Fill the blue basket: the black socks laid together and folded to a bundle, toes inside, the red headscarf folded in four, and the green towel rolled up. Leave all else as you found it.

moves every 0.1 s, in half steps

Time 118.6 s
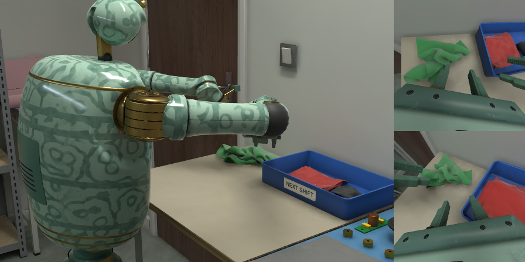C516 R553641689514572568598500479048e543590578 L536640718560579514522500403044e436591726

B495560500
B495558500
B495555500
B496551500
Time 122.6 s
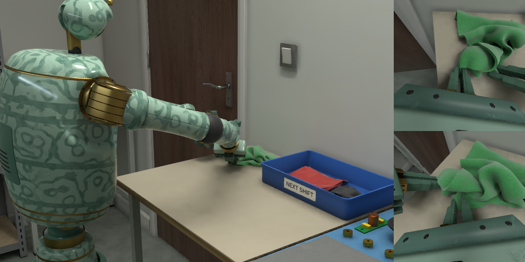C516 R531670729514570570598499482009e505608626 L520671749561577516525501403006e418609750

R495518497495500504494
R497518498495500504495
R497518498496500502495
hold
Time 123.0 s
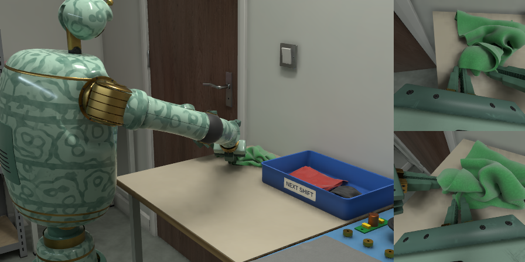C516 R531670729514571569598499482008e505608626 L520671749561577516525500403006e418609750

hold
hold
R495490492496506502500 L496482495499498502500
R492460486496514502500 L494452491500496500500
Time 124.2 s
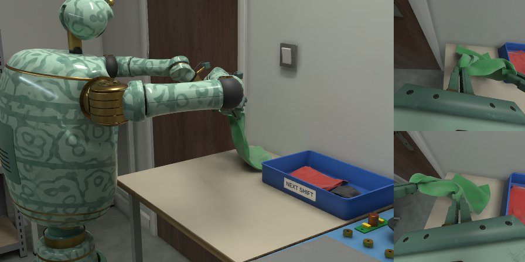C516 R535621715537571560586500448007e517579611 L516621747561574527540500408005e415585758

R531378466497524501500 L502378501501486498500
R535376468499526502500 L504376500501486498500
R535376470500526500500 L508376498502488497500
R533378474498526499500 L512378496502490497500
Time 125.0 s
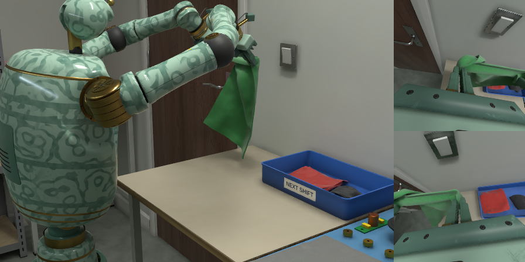C516 R548573706555571544562500422006e511551612 L523573744560572535551500414005e424557748

R525428487500522500500 L517426499
R521446490498518499500 L513446501501492498500
R514470492 L506470506
hold
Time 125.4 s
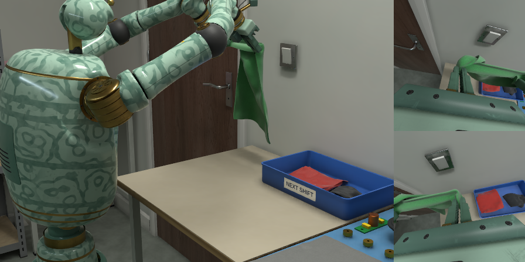C516 R550563705558571539555500417006e507545616 L525563743560571537553499415005e428550742

L497498508
hold
hold
R504500493
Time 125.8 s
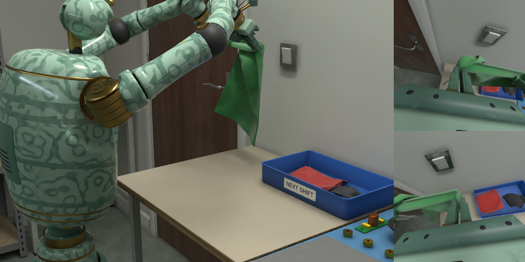C516 R550563705559571539555500417006e507545616 L525563743560571537553499415005e428550742

hold
hold
hold
hold
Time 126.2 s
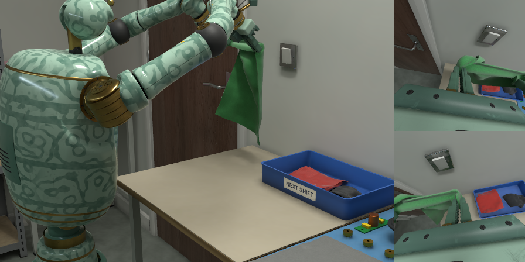C516 R550563705559571539555500417006e507545616 L525563743560571537553499415005e428550742

hold
hold
hold
hold
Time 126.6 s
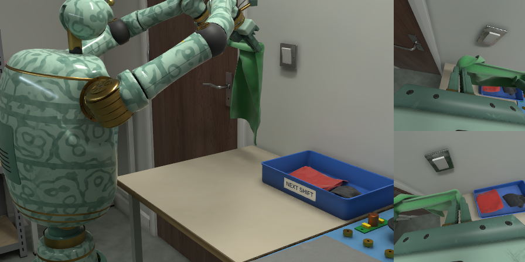C516 R550563705559571539555500417006e507545616 L525563743560571537553499415005e428550742

hold
hold
hold
hold
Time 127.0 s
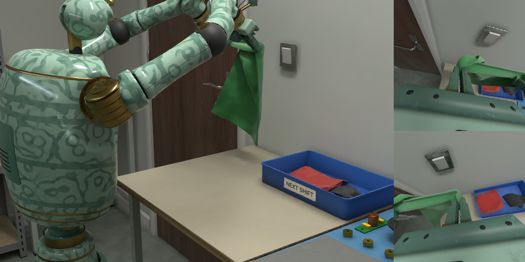C516 R550563705559571539555500417006e507545616 L525563743560571537553499415005e428550742

hold
hold
hold
hold
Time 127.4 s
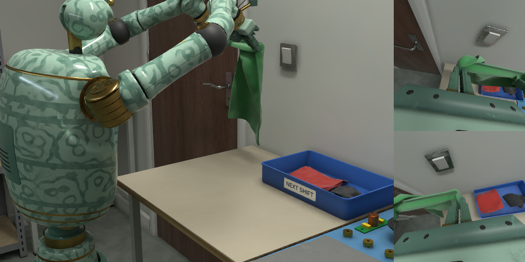C516 R550563705559571539555500417006e507545616 L525563743560571537553499415005e428550742

hold
hold
hold
hold
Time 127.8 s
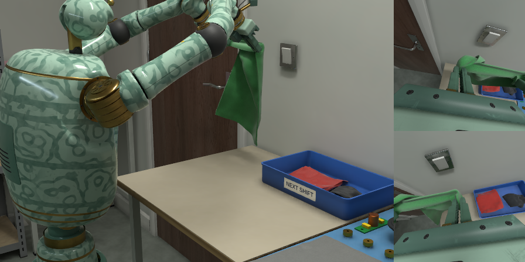C516 R550563705559571539555500417006e507545616 L525563743560571537553499415005e428550742

hold
hold
hold
hold
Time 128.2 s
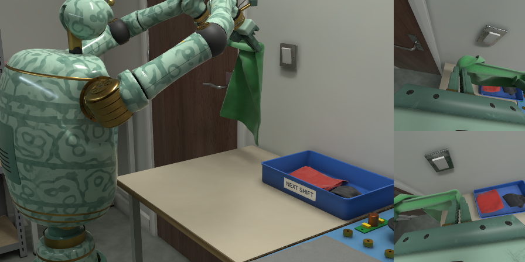C516 R550563705559571539555500417006e507545616 L525563743560571537553499415005e428550742

hold
hold
hold
hold
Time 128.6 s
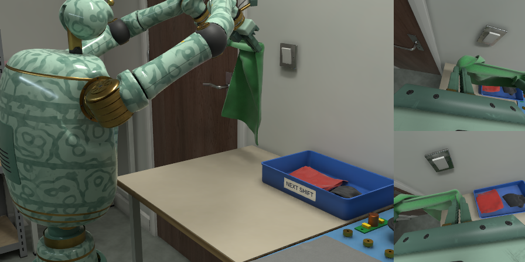C516 R550563705559571539555500417006e507545616 L525563743560571537553499415005e428550742

hold
hold
hold
hold
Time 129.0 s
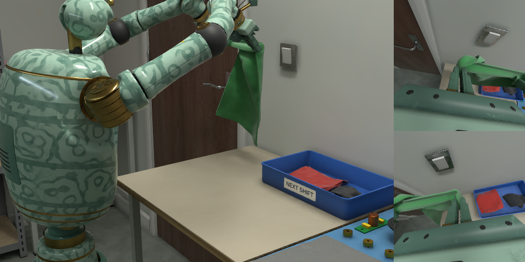C516 R550563705559571539555500417006e507545616 L525563743560571537553499415005e428550742

hold
hold
hold
hold
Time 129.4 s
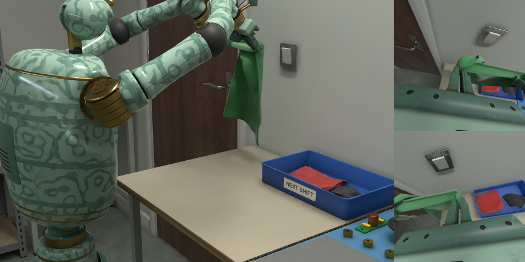C516 R550563705559571539555500417006e507545616 L525563743560571537553499415005e428550742

hold
hold
hold
hold
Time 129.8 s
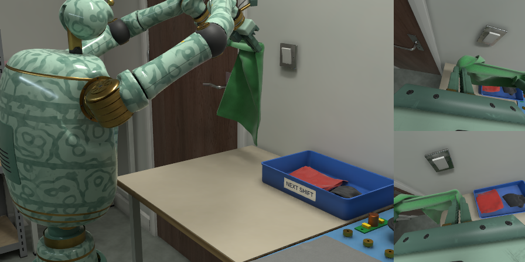C516 R550563705559571539555500417006e507545616 L525563743560571537553499415005e428550742

hold
hold
hold
hold
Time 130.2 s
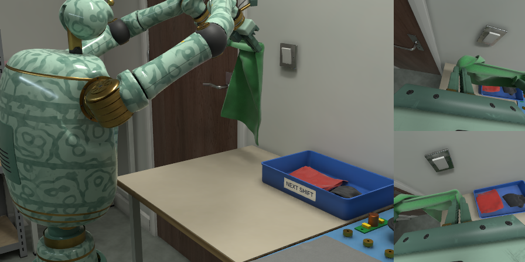C516 R550563705559571539555500417006e507545616 L525563743560571537553499415005e428550742

hold
hold
R491522487497504505500 L487522499498496506500
R476546482494504510500 L474548488495496511500
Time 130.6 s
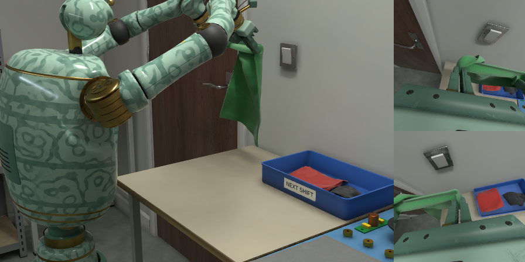C516 R549566704557573538555501416006e507545615 L524565742558573536553499415005e428550742

R458570473488502516500 L458572476491498518500
R443584463484502521500 L443586466488498523500
R434588458482502524500 L433592460484498525500
R432590454481502526500 L431592456483498527500
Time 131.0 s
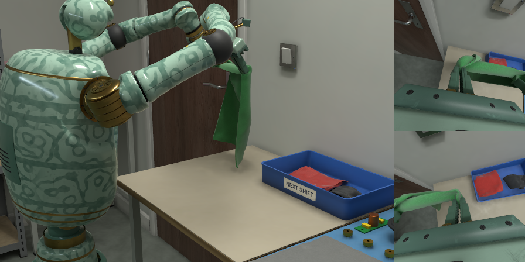C516 R537582698546584530555501416006e510548611 L513582734547583529554499416005e425555747

R432588454481502526500 L431590459484498528500
R430588453481500526500 L430592458484498528500
R429588452481500526500 L428592457483500527500
R429588452483500527500 L428590457483500527500
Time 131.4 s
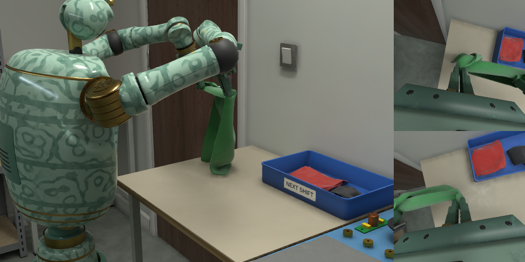C516 R523601689530593520554500416006e514553607 L499601725531593519554500416005e422561751

R429588452483500527500 L427588458483498527500
R429586452481500526500 L428588457484498528500
R429586452482500524500 L426590455484500528500
R427586451482500524500 L425588457484500525500
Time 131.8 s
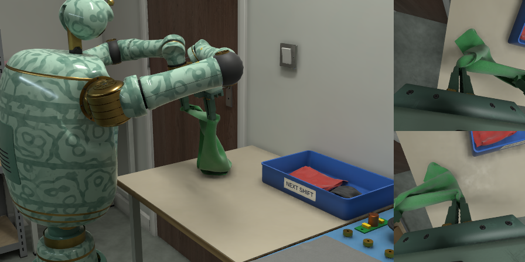C516 R509618679513599509555500416006e517562605 L485619716513599508554500416005e421570754

R428586449483500527500 L424588456483500527500
R428586449483502527500 L426588455483500527500
R428586449481502526500 L426588455483498527500
R428584449482500524500 L425588457487498525500
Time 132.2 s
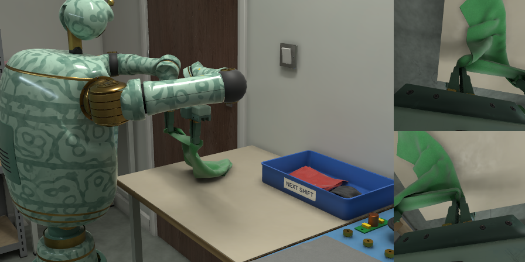C516 R494636670495600497554500416006e519573604 L471636707496600496554499416005e419582756

R427584451486500517500 L424588456490500520500
R428586449494500510500 L424586456492500512500
R427586447 L422586455
R428582449 L424584456
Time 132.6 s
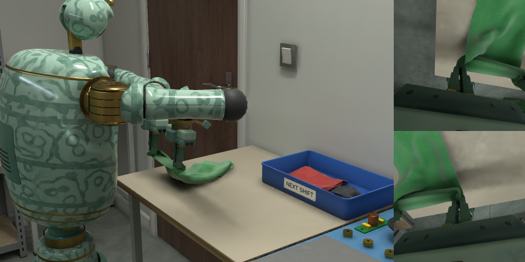C516 R480653660489599494554501416006e519585602 L456654697489599492554499416005e415594757

R435576454 L430578460
R443566459 L439568466
R453552465 L451554473
R465538473497500501530 L462540481502498501531
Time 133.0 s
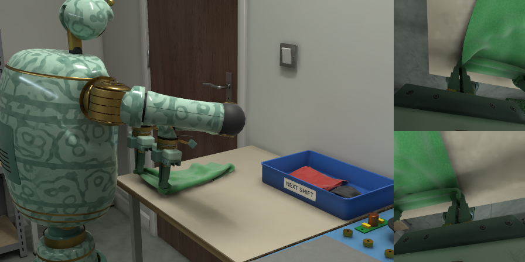C516 R469666653488599494554501416006e518596601 L445666691489599492554499416005e412604755

R480522483 L476522489
hold
hold
R498496499 L498496499
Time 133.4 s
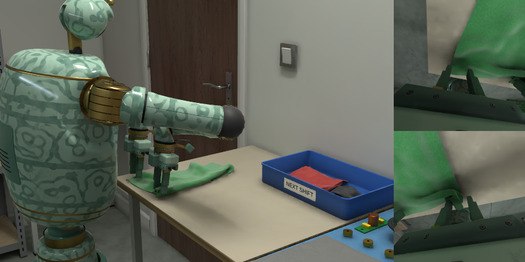C516 R468668652488599492554500416036e518598601 L443668690489599493554500416036e411606755

R500474500 L500474500
R505444503501498498500 L505446503500504500500
R523420517506484499500 L524420515499518494503
R544410531511464498503 L547410527498536489500
